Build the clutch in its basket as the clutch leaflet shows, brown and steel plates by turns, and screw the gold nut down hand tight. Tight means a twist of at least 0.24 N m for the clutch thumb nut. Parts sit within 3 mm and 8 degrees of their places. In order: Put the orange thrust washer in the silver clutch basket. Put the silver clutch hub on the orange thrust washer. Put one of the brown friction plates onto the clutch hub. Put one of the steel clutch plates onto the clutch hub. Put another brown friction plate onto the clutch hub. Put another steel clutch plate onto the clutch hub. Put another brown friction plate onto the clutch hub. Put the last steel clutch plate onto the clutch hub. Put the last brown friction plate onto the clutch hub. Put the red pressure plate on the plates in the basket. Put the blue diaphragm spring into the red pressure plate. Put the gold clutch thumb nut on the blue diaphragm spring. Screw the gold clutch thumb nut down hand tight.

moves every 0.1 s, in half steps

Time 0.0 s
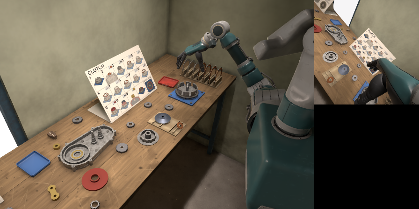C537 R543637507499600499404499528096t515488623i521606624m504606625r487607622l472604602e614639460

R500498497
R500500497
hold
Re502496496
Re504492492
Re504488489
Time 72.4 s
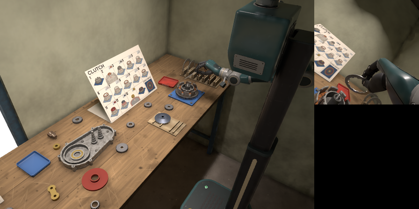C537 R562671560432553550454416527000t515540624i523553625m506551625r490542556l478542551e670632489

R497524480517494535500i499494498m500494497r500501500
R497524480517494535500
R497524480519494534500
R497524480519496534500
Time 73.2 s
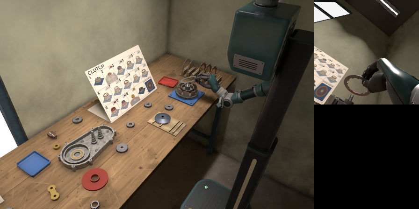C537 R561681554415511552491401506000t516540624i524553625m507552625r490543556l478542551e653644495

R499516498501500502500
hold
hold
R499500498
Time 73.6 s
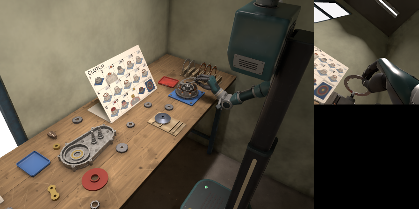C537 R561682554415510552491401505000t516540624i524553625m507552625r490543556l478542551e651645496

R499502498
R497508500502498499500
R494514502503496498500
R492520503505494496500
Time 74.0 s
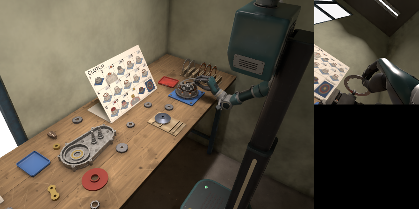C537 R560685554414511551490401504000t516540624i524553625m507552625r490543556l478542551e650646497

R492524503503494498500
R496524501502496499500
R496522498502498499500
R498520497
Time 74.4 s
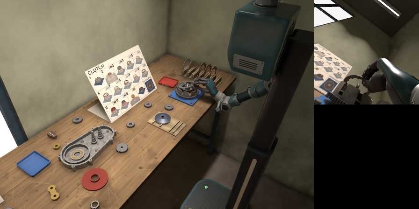C537 R559689554413511549489401502000t516540624i524553625m507552625r490543556l478542551e646647500

R499518498
R502514499
R500510497
R500504497
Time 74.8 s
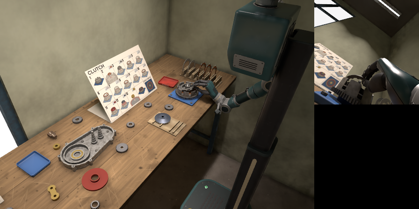C537 R559692554413511549489401502000t516540624i524553625m507552625r490543556l478542551e644648501

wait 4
R499500498
hold
R497500500
hold
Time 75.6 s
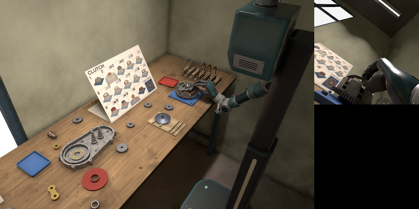C537 R559692555413511549489401502000t516540624i524553625m507552625r490543556l478542551e643648501

R499500498
Rt501509497i499495498m499495498
R499498498498500497500t500503499i500498499m500498499
R500496497494500492500t500499500i500501500m500501500
R502492499490502487500t500499500i500501500m500501500
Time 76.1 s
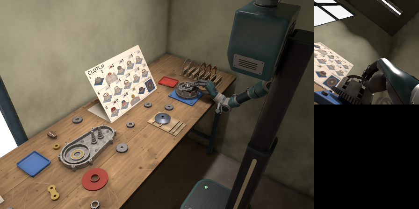C537 R559692554414514548486401504000t516539624i524554625m507552625r490543556l478542551e645648500

R502490499489502483500t500498500i500502500m500502500
R500488497488502481500t500498500i500503500m500502500
R502490496486502483500t500494500i500507500m500507500r500499501l500499501
R500492497488502484500t500490500i500510500m500511500r500500503
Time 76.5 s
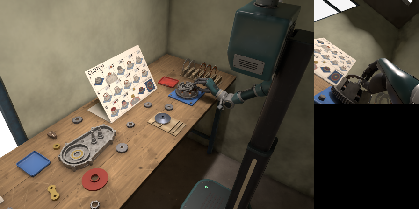C537 R560691554417529548474404513006t516536624i524557625m507556625r490543556l478542551e654643497

R500492497489502486500r500498506l501498505
R502494496490502485500r500499504l501499504
R508496494489502483500r500497504l501499506
R511498494487500477500r500498504
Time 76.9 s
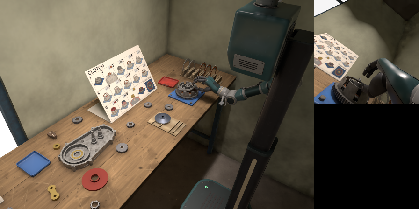C537 R561690554422542546464409521023t516527624i524565625m507565625r490541562l479540556e660640494

R511498491484500470500l500499504
R509502493483500468500l500500502
R506508495483500468500t499501500r500501501
R500516497481500469500r500501501
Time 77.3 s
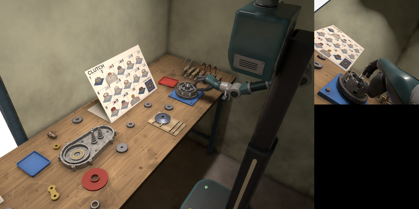C537 R564692552433564539445423532023t515527624i524565625m507565625r490540565l478539560e668634493

R496520501481500469500
R496522501483500472500
R497518500487500477500
R499510498491500482500
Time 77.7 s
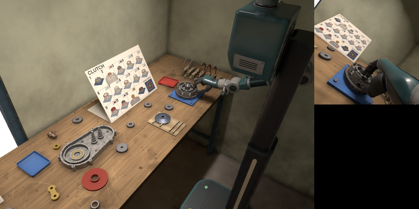C537 R564697552447580530431439540022t515528624i524565625m507565625r490540566l478539560e669633493

R499500498492500483500
R498482501491500482500
R495462507488502479500t500502500i500498500m500497500
R491450525485502474500i500499500m500499500
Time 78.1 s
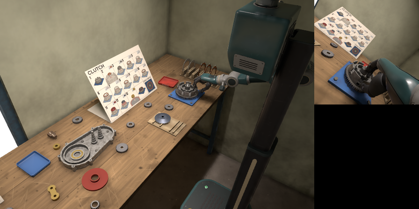C537 R564694553459588524424452544022t515528624i524565625m507564625r490540566l478539560e669633492

R490446546481504469500t501506499i499497499m499497499r500500499l501500499
R489450570480506468500t500500501i499500500m500499500r500500501l501500500
R487458584480506468500t500503499i500498499m500497499r500500499l500500499
R485466591480506468500t500499501i501500501m500500501r500500501l500499500
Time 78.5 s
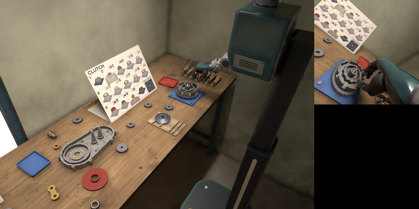C537 R563684565480597512418476552017t515531624i523563625m506562625r490540566l479539559e665635507

R487472587481508469500t500503499m500499499e450500615
R490476571485508474500t501507499i500498500m500497499r500500498l500500499e453496593
R494482551488504481500t500499500i500499500m500501500r499500500l500500501e463492570
R497490525494502489500r500500501l500500501
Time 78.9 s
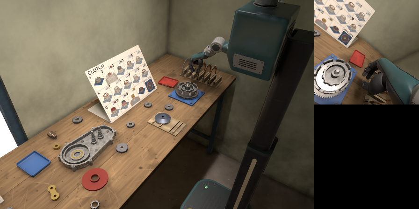C537 R561679580498600501418498557010t516536623i524562625m506560624r490540565l479539559e656634527

R501496507r500500501
R500498497
hold
R502498499
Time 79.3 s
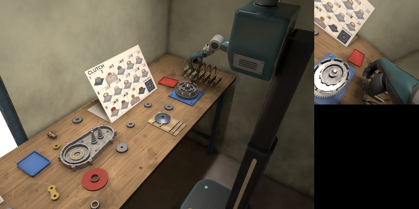C537 R561679582500600500418500557016t515531624i524562625m506562625r490540566l479539560e655634529

R519496505505500496500
R541494514513500490500
R566490522522500486500
R583488529526500482500
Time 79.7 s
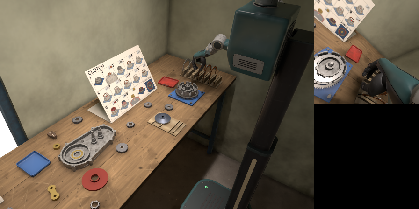C537 R569678585506599508418500558016t515531624i524562625m506562625r490540566l479539560e660631528

R592488532528500481500
R589490532528498481500
R574500526523498484500
R555510518519500488500
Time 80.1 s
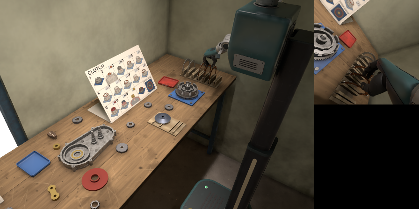C537 R588676593518595527418500557016t515531624i524562625m506562625r490540566l479539560e670625523

R530526509
R511534504505500496500
R502532499
R498524497
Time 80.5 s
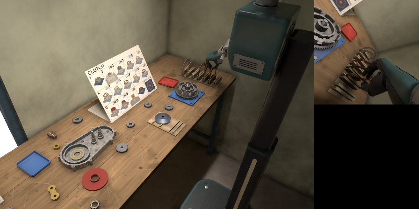C537 R592682594521593531418500557016t515531624i524562625m506562625r490540566l479539560e670626520

R498514497
R499504498
hold
Rt500502500i500497500m500498500
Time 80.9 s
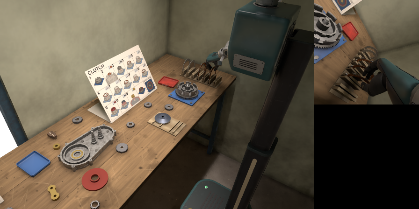C537 R592684594521593531418500557016t515531624i524562625m506562625r490540566l479539560e670627520

Rt500504500i500495500m500496500
Ri500494500m500495500
Rt500504500i500494500m500495500
Rt500503500i500494500m500495500
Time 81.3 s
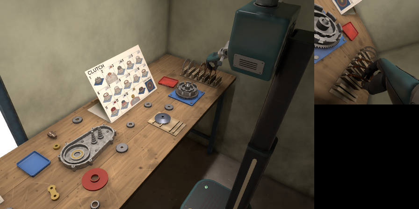C537 R592684594521593531418500557006t515536624i524555626m506557625r490540566l479539560e670627520

Rt500503500i500494499m500495500
Rt500504500m500495500
Rt500504500i499499499m500496500
Rt500502499i499497499m500499499l500500499
Rt501508497i498495498m500497498r500500498l500501498
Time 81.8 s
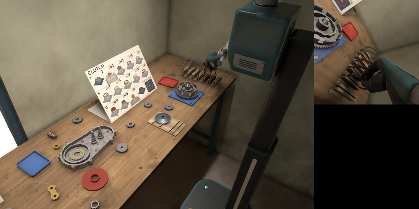C537 R592684594521593531418500557000t515537624i524553626m506553625r490540566l478539559e670627520

Rt501513495i498492497m499495496r500500497l501500497
Rm499494497r500500497l501501497
Rt501513495i498492497r500500497
Rr500500497l501501498
Rr500500497l500500498
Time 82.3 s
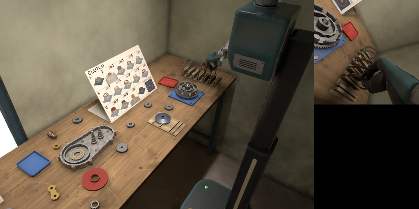C537 R592684594521593531418500557000t515539624i524552625m506552625r490540562l479540556e670627520

Rt501512496r500500497l500500498
hold
R500496497r500501497l500501498
R500484497
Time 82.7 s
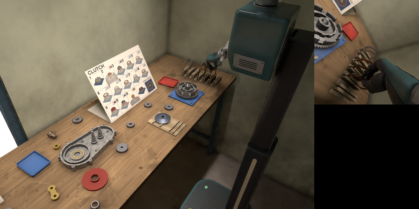C537 R592684594521593531418500557000t515539624i524552625m506552625r490540558l478541553e670627520

R499468496
R496450488501500502500r500501499l500501498
R491446476502500506500
R483446452505498513500
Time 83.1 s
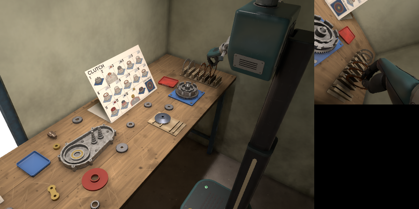C537 R591674591518593532418496557000t515539624i524552625m506552625r490542557l478542551e672624519

R472454428510496523500r499501499
R466462415512494529500
R463470414512492531500
R462482428513492533500
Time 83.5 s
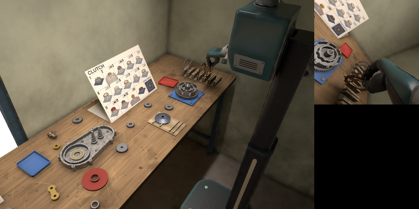C537 R583666575497591541418475552000t515539624i524552625m506552625r490542556l478542551e675627502

R461494444514492535500
R460504455514494535500
R459508461514492535500
R459508464516492536500
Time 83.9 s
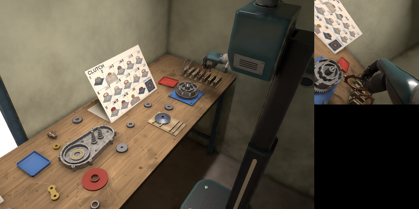C537 R574666566473583549425450544000t515539624i524552625m506552625r490542556l478542551e672630484

R460508465516492536500
R463508466516492536500
R465510469514492535500
R475516474514492535500
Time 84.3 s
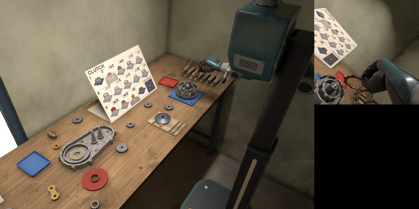C537 R566668560451567555439428534000t515539624i524552625m506552625r490542556l478542551e666632474

R481520479516492536500
R488522484516492536500
R490524485514492535500
R492524486514492535500
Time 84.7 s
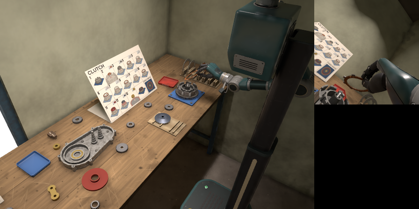C537 R563672557433546558458412522000t515539624i524552625m506552625r490542556l478542551e662636474

R490524485514492537500
R490524487514492537500e476528547
R490526487514492535500e479526564
R491530492513494530500e475526565
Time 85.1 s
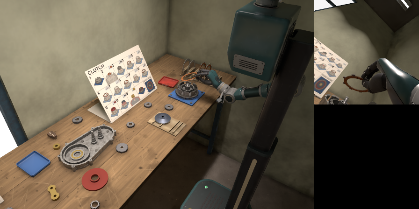C537 R561676554421521558481402511000t515539624i524552625m506552625r490542556l478542551e656641482

R492532493511496524500e465526556
R495532494507496515500e467520539
R496528495503498508500e472514522
R498518497e485510510
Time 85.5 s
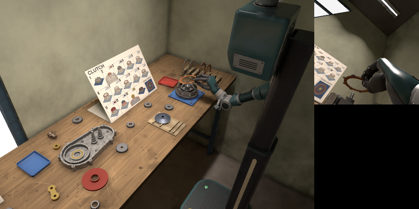C537 R560682553419510557491401506000t515539624i524552625m506552625r490542556l478542551e649646490

hold
R499500498
hold
R499502498
